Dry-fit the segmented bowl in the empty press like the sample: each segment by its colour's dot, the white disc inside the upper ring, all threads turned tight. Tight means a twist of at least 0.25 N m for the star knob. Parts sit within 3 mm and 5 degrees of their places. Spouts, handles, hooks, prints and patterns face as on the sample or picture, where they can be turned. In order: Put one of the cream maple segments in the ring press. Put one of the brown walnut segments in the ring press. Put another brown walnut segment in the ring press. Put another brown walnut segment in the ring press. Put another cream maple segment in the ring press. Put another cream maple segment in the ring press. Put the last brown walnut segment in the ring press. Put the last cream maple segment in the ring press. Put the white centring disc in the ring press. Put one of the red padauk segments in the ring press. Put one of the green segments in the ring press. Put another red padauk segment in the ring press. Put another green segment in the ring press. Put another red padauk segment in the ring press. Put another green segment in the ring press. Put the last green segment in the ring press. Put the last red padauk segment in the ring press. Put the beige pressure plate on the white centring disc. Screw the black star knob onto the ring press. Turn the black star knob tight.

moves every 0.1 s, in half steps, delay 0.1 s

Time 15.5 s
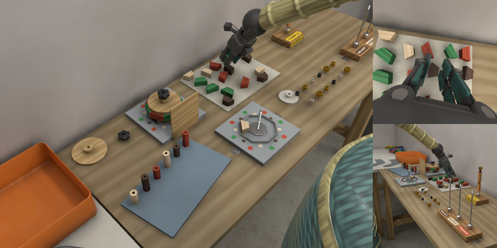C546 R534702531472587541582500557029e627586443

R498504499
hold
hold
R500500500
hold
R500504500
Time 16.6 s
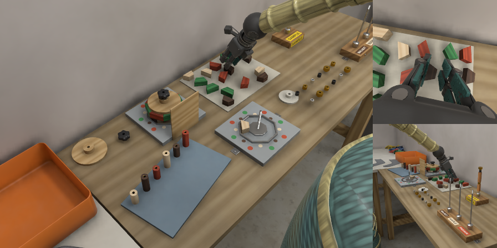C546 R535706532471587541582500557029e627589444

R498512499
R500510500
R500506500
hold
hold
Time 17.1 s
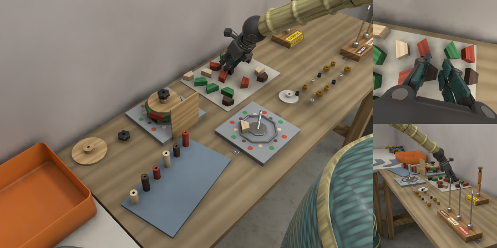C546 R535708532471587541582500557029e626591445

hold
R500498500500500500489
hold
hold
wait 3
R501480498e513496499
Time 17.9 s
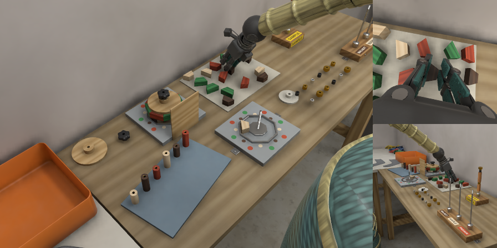C546 R535708532471587541582500557024e626591445

R500458496
R496436479500498500500
R491428455
R489438428500496500500
R488458406498494499500
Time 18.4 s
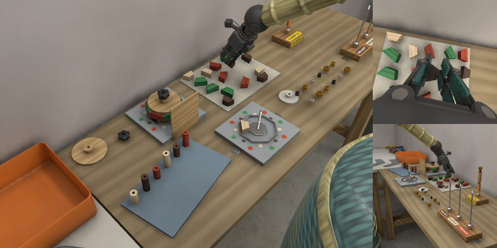C546 R534694526471586541581500558024e630582441

R490474396e496428459
R493482393498496499500e490428457
R497488390498494499500e483430454
R499492389498494499500e475432450
R502498388498494499500e470436448
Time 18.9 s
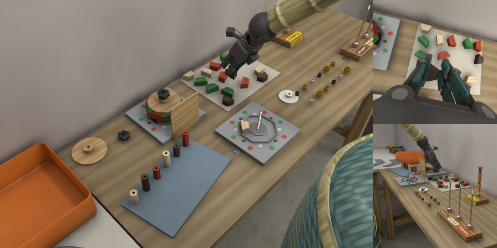C546 R532688497468586539578500562024e627561429

R504500389e471442451
R508504388498496499500e483454458
R509506391498494499500e510474476
R514512391498494499500e535492493
R516516390498496499500e545506506
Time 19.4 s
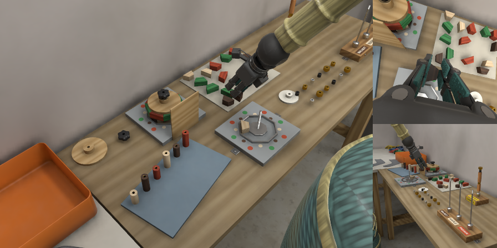C546 R534688468467586538575500566024e623547417

R517518392498496499500e548516514
R519524397500494500500e544524519
R519532423e532532527
R517536451e524536530
R509530478498498499500e511528524
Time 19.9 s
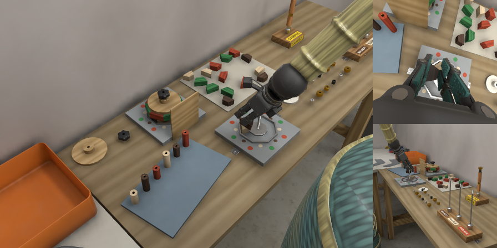C546 R539695443466586537573500568024e635552422

R504520495
hold
hold
hold
R500502500
R500506500
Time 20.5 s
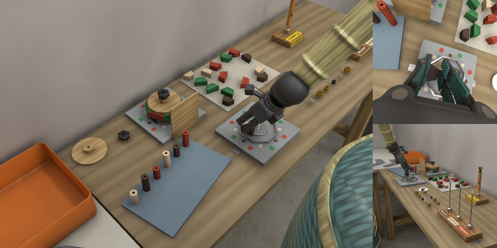C546 R540698442466587536573500569024e636557425

R502510501
R502510501
R502510501
R502510501
R502510501
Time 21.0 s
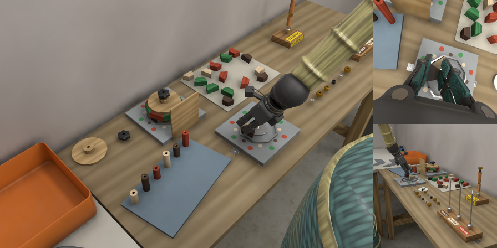C546 R540700442466587537573500569024e636559427

R504508502
R503508503
R501510503
R500510500
R500510500
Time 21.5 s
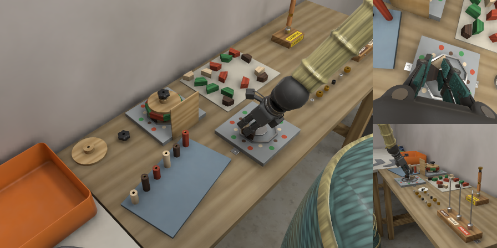C546 R541703442466587536573500569024e637561429

R500510500
R500510500
R500508500
R500500500
hold
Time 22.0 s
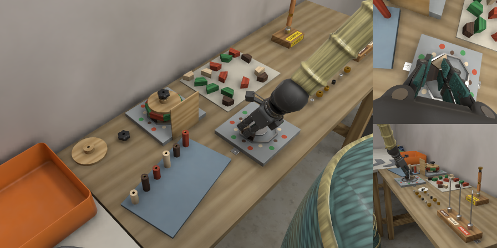C546 R541705442466586537573500569024e637563430

hold
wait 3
R500500500500500500510
R500500500500498500505
hold
R500498500500500500500
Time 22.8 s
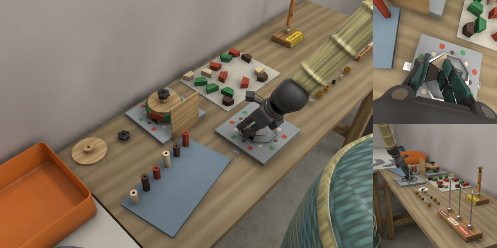C546 R541705442465587536572500569031e637563430

hold
hold
hold
R498480499
R498454499
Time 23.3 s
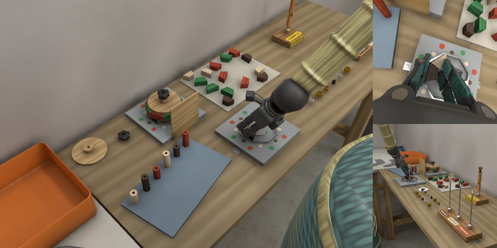C546 R541705442465587536572500569029e637563430

R497422501500502500500
R497402507e491400414
R494392515500502500500e481392396
R493392523e467392384
R489394537500504500500e483420406
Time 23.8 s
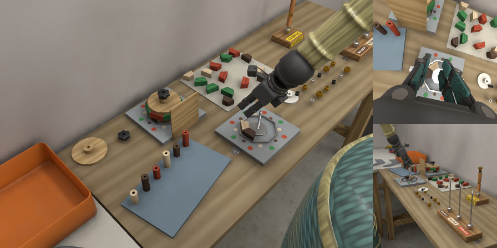C546 R540681445465586537573500568029e635542412

R486400553e527466453
R487420571500502500500e554506501
R491442587500502500500e554530531
R489462602500504500500e538544549
R490484606
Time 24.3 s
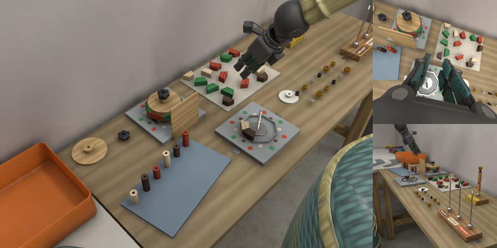C546 R537659462467587537575500567029e642535403

R495506611500502500500
R501520611
R505532606502504501500
R507538603
R508544599e496564555
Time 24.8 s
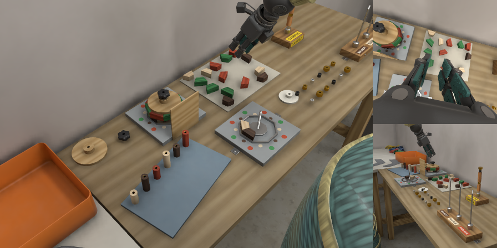C546 R537663492468587537576500565029e645550418

R514550599502502501500e499568554
R519556599502504501500e496568550
R519556593
R521558589
R525560589502504501500
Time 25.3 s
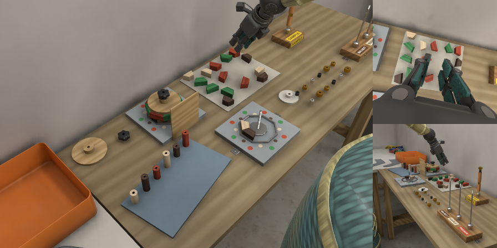C546 R541677518468587538577501563029e644569433

R530564589
R531564587
R534564584503502499500
R536564578503504499500
R531558565
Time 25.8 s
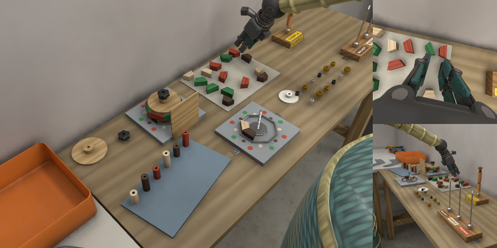C546 R550694542470587539579500561029e644589443

R524546547e504556517
R511530524
R504518506
R498508499
hold
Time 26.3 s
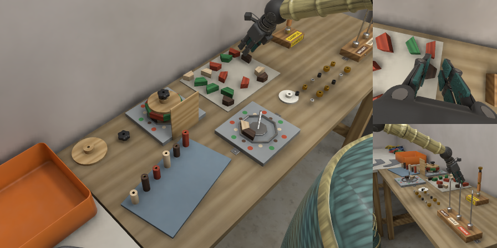C546 R554703550470587539580500561029e644602448

hold
hold
R499500497500500500504
R496504498
R497508501
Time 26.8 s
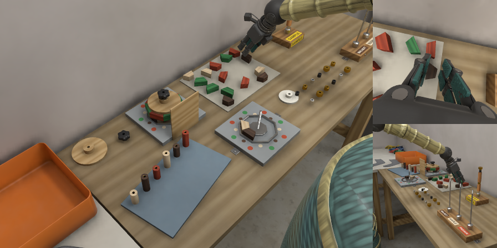C546 R554704550470587540580500561033e644602448

R497510501
R498510499
R499508497
R499508497
R500510500
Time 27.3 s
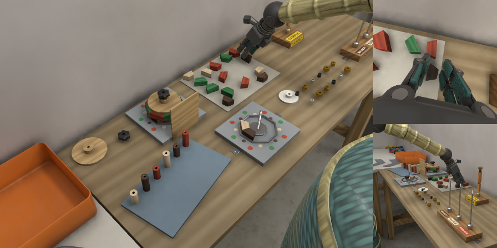C546 R554706550470587540580500561033e643603448

R500508500
hold
hold
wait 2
R500500500500500500485
hold
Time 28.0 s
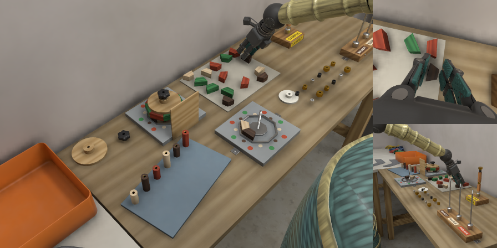C546 R554708550470587540580500561033e642604448

hold
hold
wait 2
R498478499
R499456497500502500500
R500444489500514500500
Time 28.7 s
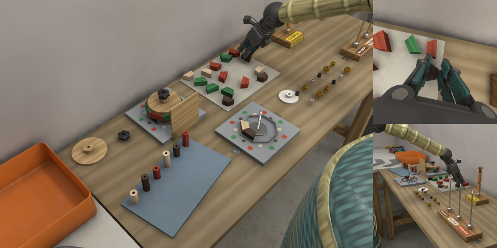C546 R554705550470587540580500560024e643603448

R499448478500528500500
R498458469500536500500e455412472
R499470461501540498500e445414470
R503480458501540498500e435420468
R503486458498538499500e428426465
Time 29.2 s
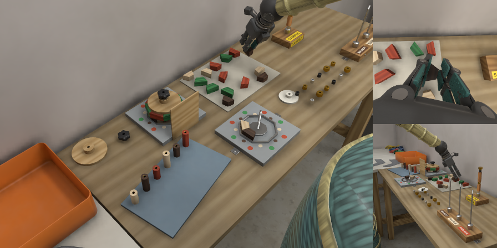C546 R554694543482586547594500535024e635584442

R499488456498540499500e426436464
R500488454500540500500
R502492455501540498500
R502494455499540497500
R500498454498540499500
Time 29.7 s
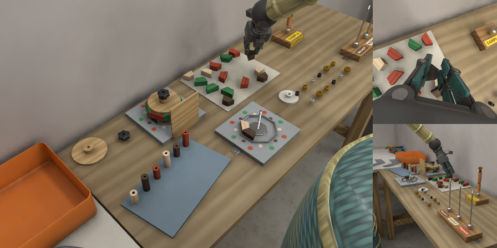C546 R554691531500586551600500500024e616566432

R500498454500540500500
R500498454500540500500
R499496456498540499500
R500500454498540499500e460490481
R499502456500540500500
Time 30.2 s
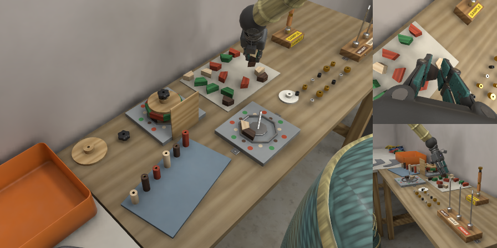C546 R555691519518587547593500463024e599559424

R499500456500538500500
R499500456498540499500
R501502457498540499500
R503502458500540500500
R501502457500538500500
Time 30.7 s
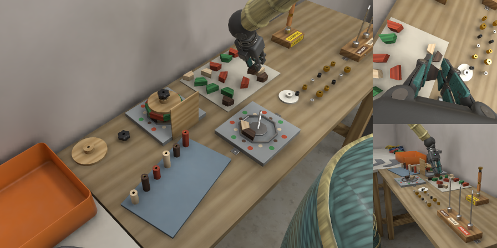C546 R555691507534587537574500432024e589557419

R502502455500538500500
R503502458498540499500
R503502458498540499500
R503504458500540500500e486504496
R503504458500540500500
